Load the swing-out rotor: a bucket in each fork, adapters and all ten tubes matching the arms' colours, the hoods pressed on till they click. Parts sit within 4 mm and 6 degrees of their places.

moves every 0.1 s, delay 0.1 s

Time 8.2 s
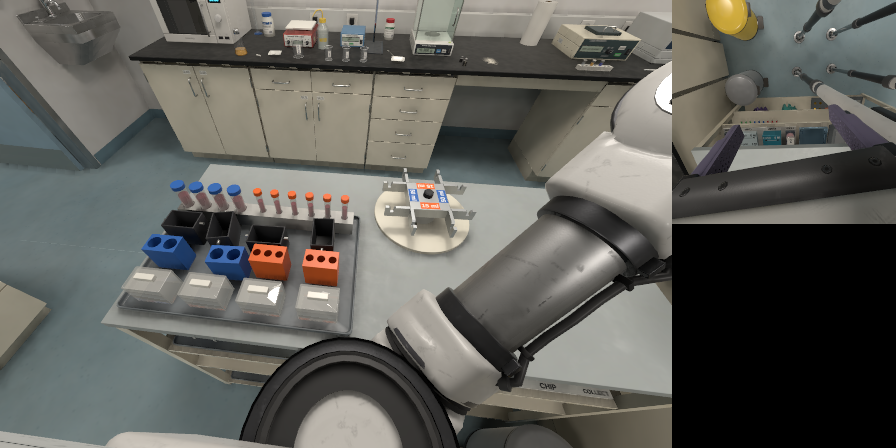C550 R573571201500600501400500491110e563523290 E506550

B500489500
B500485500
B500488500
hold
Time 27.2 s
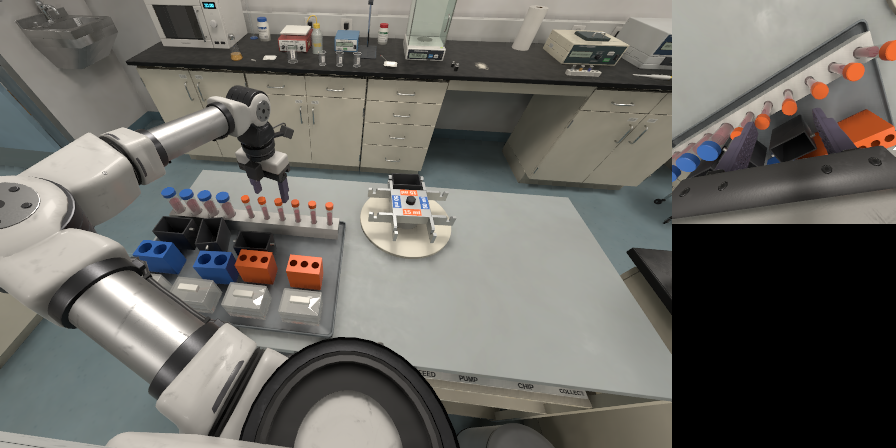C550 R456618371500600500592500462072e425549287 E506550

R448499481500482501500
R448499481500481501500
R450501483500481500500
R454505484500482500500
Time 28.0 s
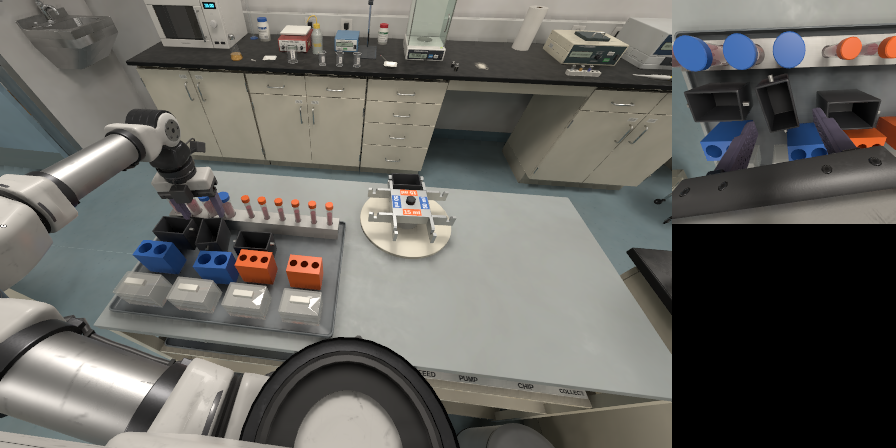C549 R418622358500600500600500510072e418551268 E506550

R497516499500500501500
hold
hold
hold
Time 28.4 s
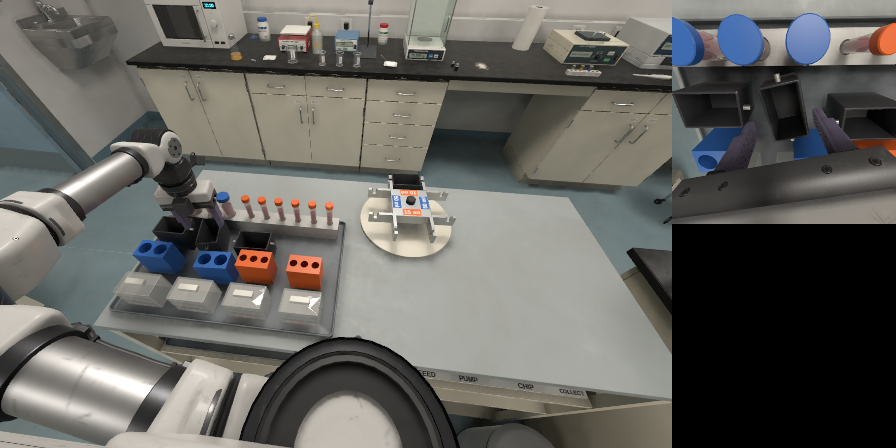C550 R416629357500600500599500510072e417554268 E506550

R501510501499500499500
R502519501
R502521501
R501517500
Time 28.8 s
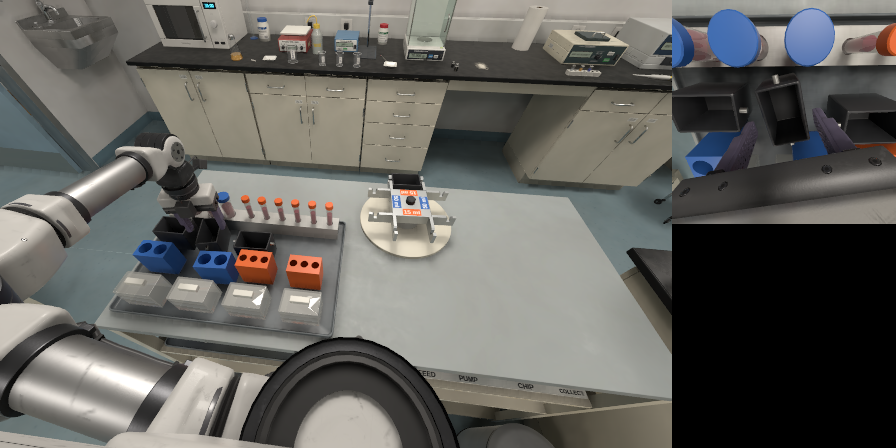C550 R417633357500600499599500510072e416556269 E506550

R500510499
R500504500
hold
R500500500500500500460
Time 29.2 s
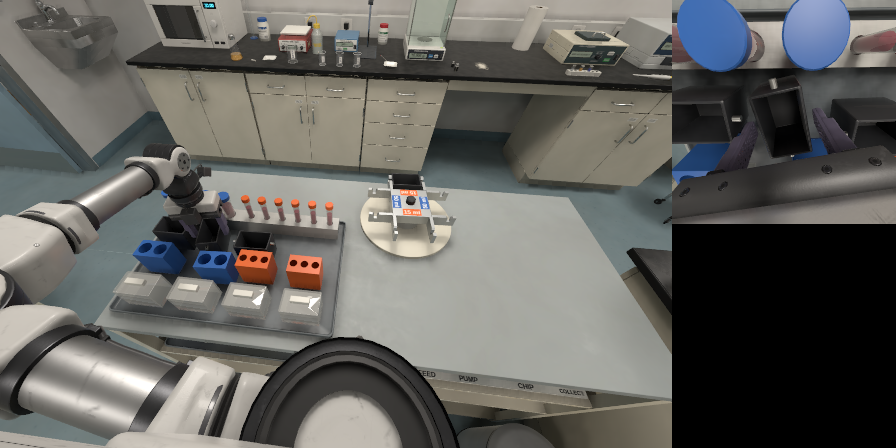C550 R417638357500600499599500510072e416559270 E506550

R500500500500500500460
R500500500500500500460
hold
R500500500500500500460
R500500500500500500460
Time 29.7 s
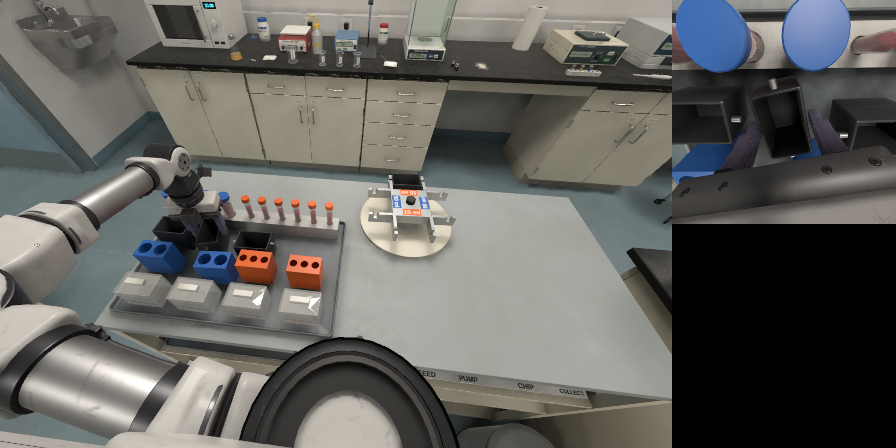C550 R417638357500600499599500510056e416559270 E506550

R500500500500500500490
R500500500500500500490
R500500500500500500490
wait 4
R500486500
R500472500
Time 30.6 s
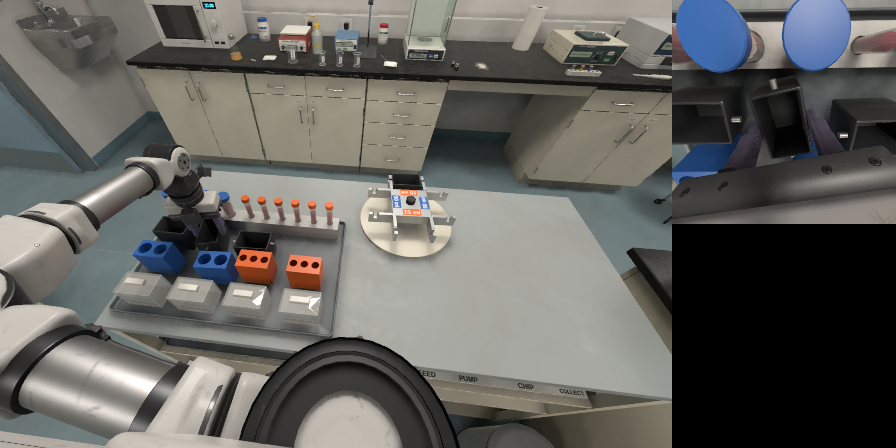C550 R417638357501600499599500510056e416559270 E506550

R500463500
R500463500
R501463501
R502464501
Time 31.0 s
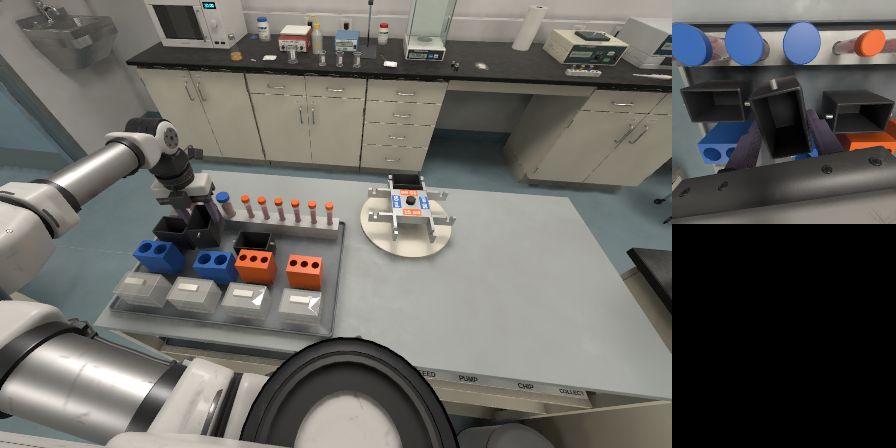C550 R417623357500600499599500510056e417552268 E506550

R506465501
R513467502e501497499
R525471504501501500500
R536478505
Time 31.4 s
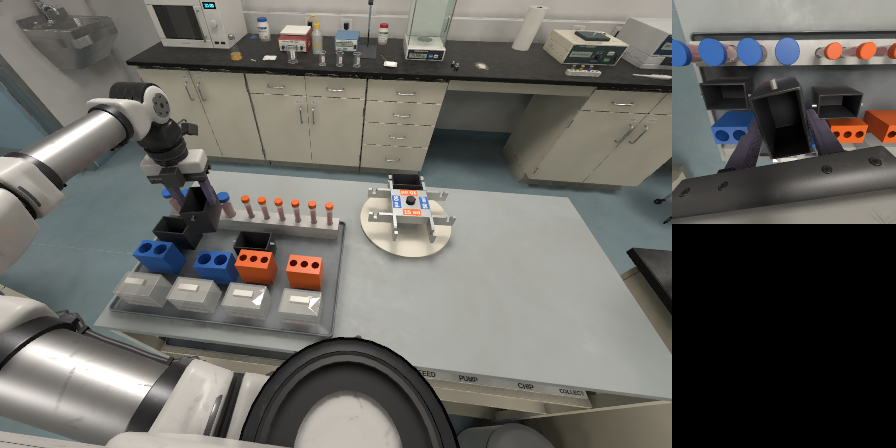C550 R420610358500600499599500510056e419547268 E506550

R547487506501502500500e501504510
R553495507e500510514
R554500508501502499500e504502516
R554499507e508493518
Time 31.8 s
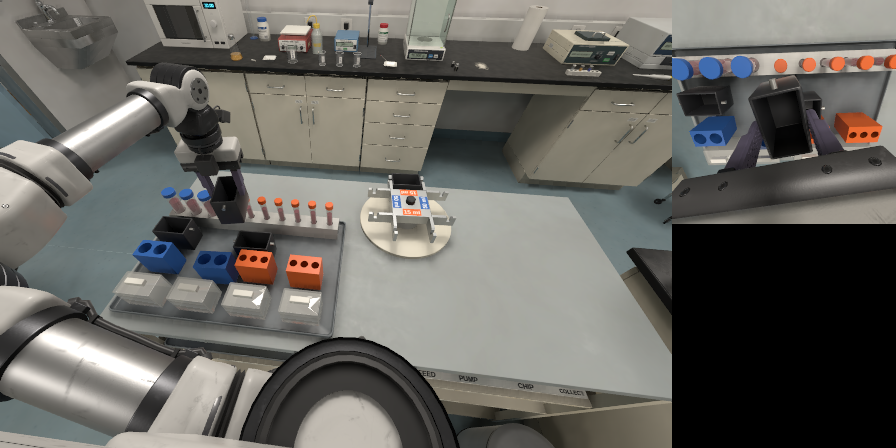C550 R441604361500600500600500508056e420548272 E506550

R555499507501501500500e509494520
R555499507501502500500e509498523
R554500507501502500500e507510527
R554499507501502500500e509510529
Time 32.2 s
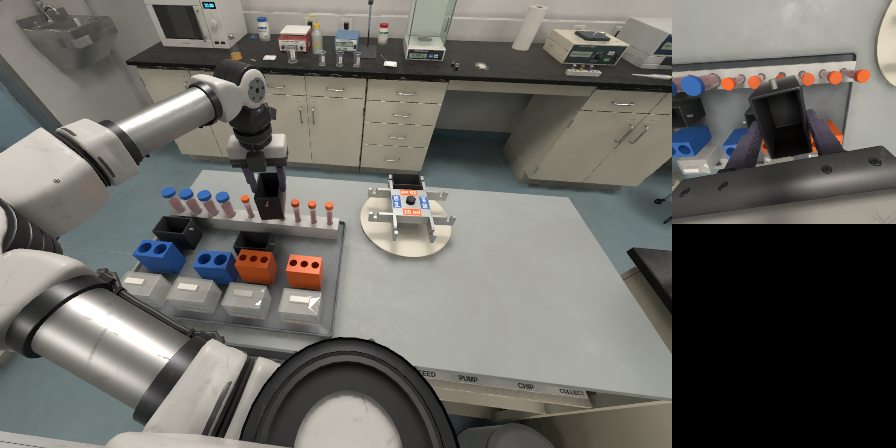C550 R464604364500600502600500505056e423546280 E506550

R555500507
R555499507501501500500
R555499507502502499500
R554499507
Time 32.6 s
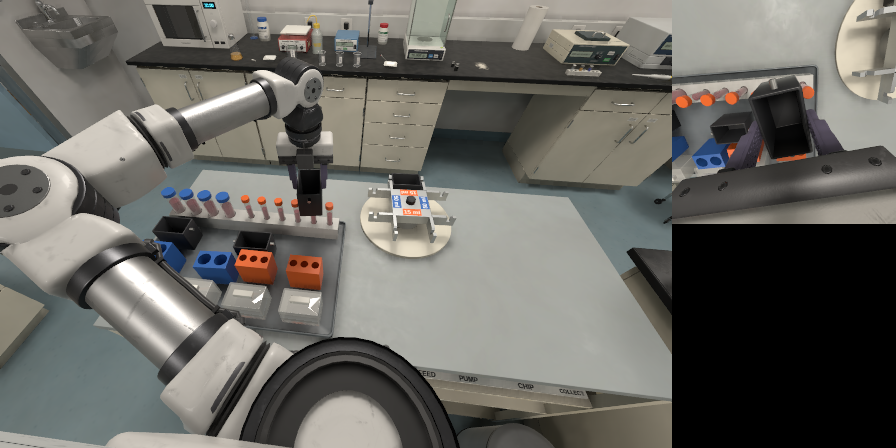C550 R488604367499600503600500503056e429547294 E506550

R554499507501502500500
R554499507501502500500
R555499507501502500500e530500532
R554499506501502500500e530512534
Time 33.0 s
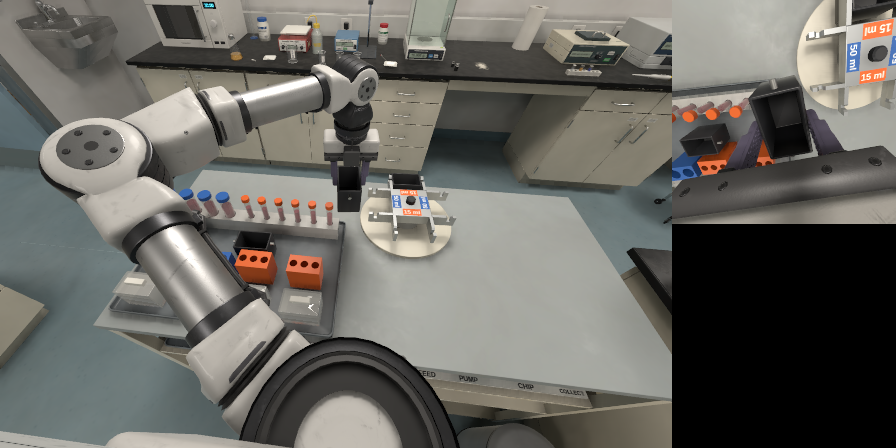C550 R511604370500600505600500501056e440545307 E506550

R554499506e533513533
R554500507502501500500e536506529
R555500507502502500500
R555499506
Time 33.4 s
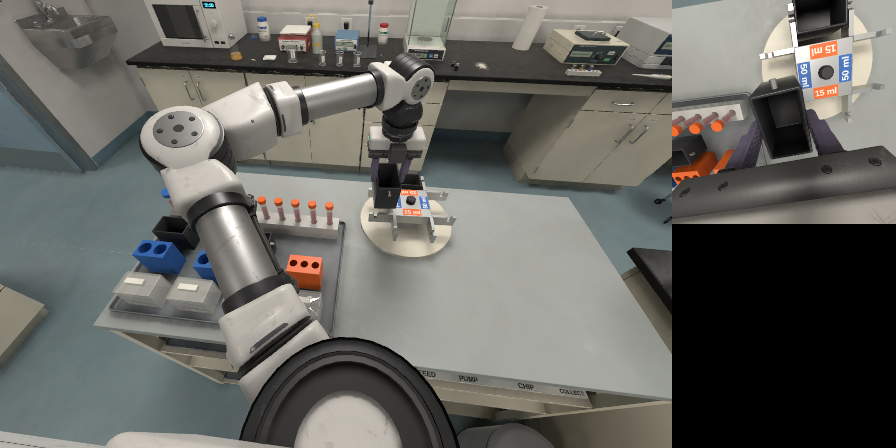C550 R534604373499600507600501498056e455549321 E506550

R554499506501502499500
R554499507502502499500
R554499507
R554500506501501500500
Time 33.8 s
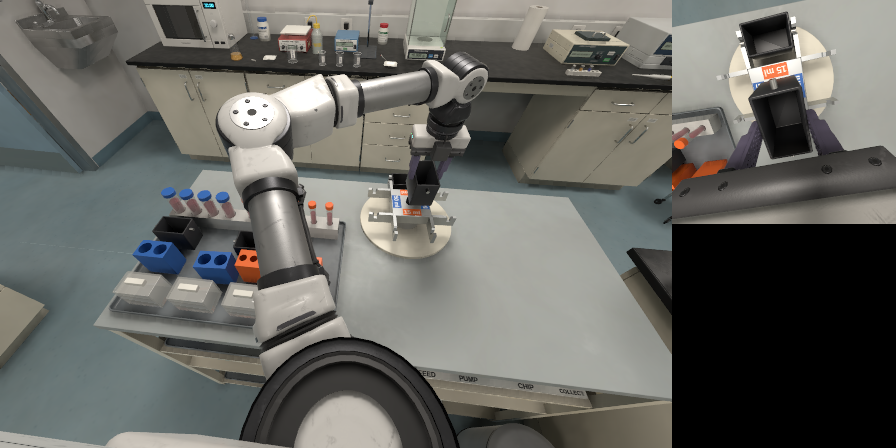C550 R558604376500600508600500496056e474549331 E506550

R549506506501502500500
R541513505502502500500
R525520503
R512522501
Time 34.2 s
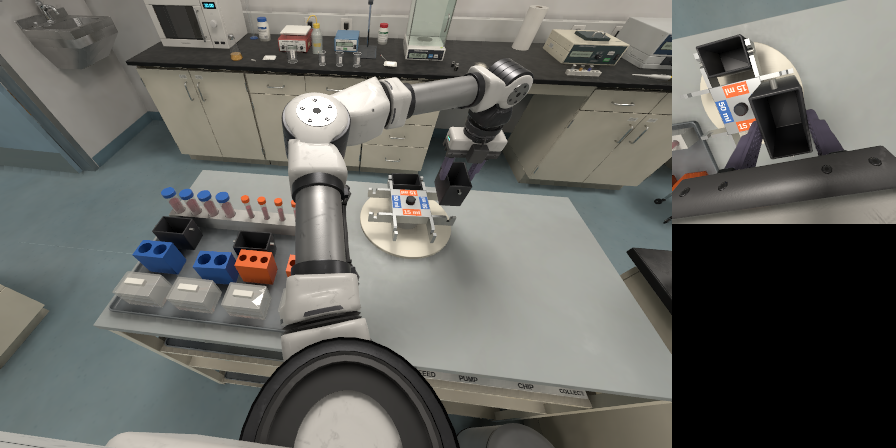C550 R577608378500600510600501493056e493551336 E506550

R503515501
hold
hold
hold
hold
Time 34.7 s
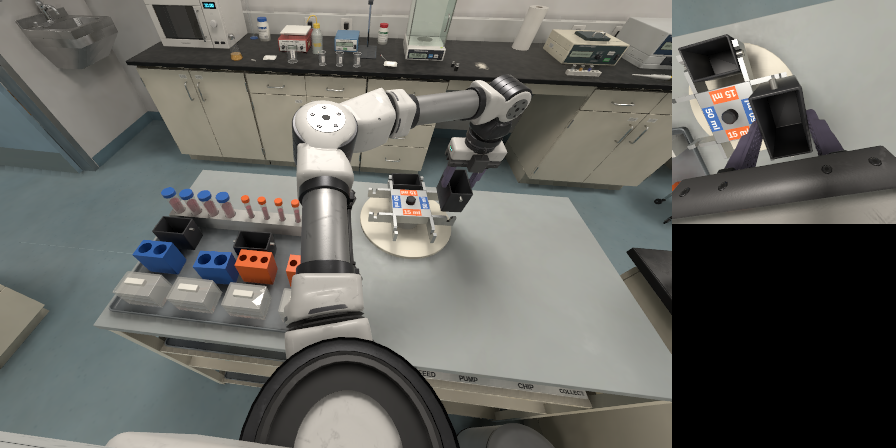C550 R579614378500599510600501494056e496554337 E506550

hold
R498501500
R497504500499500500500
R498506500
R500507499
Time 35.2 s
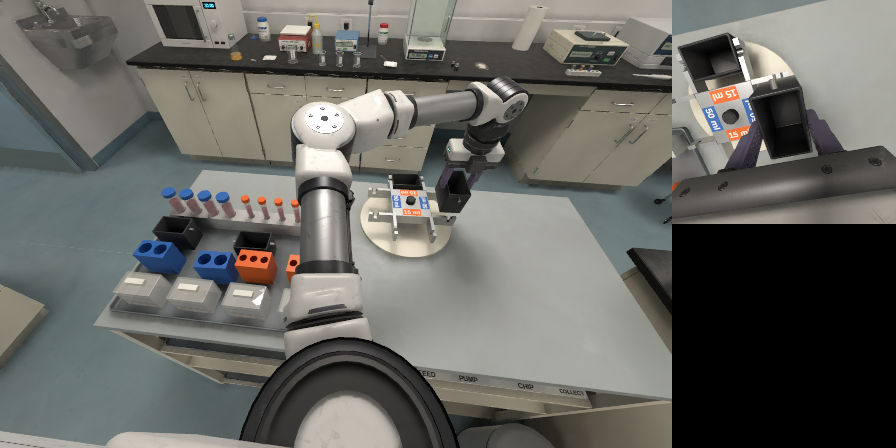C550 R578615378500600509600501494056e495554337 E506550

R500507498
R500506497
R500506499
R500508501499500500500
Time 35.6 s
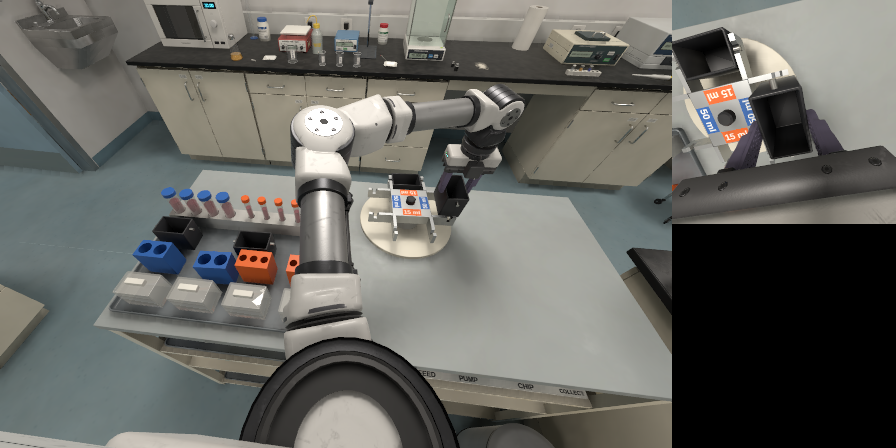C550 R578618378500600509600501494056e495556337 E506550

R500515503494500501500
R500523505490500501500
R500530504492500500500
R500530501
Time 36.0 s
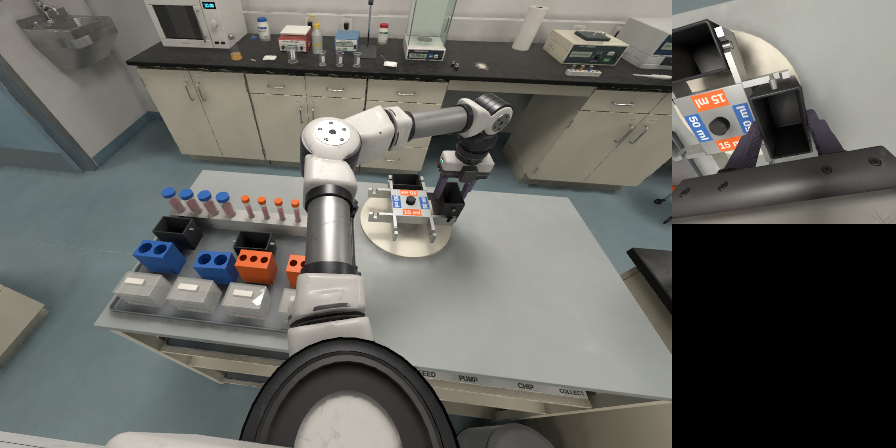C550 R578625379499600501600501493056e498561338 E506550

R499523500
R499516500
R499509500
hold
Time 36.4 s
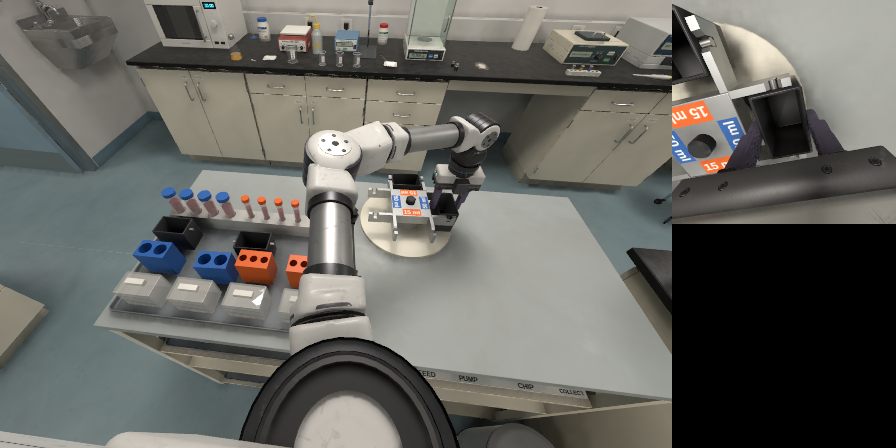C550 R578636379500600498600500493056e498567339 E506550

hold
R500501500500500500510
hold
hold
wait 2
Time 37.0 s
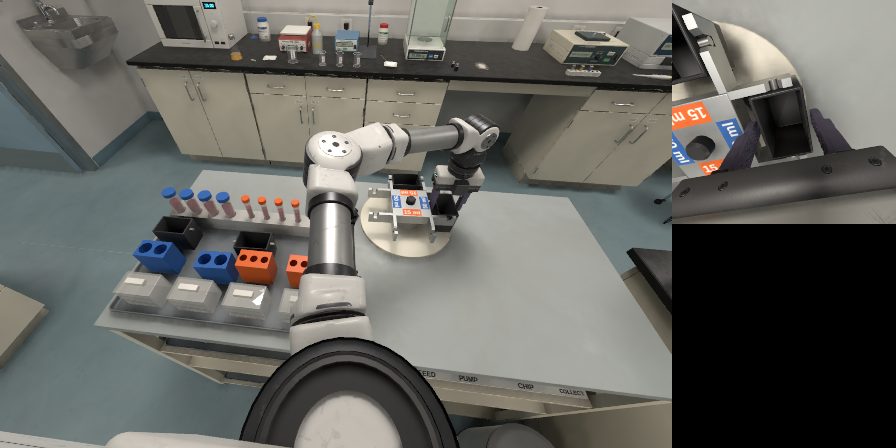C550 R578636379499600498600501493066e498567339 E506550

hold
R499492500
R499479500
R496469500500500500503
R490466499
